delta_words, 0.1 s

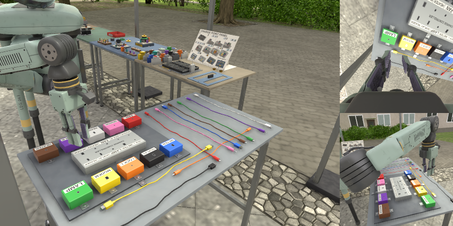R -245 398 605, 10 99 -5, 48 -1 88, 29. Base. Camera 628, 2 46 89, 100 -3 0

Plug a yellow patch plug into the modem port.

R right 32 down 1 near 15 tipnear 1 cw 19 B500500500
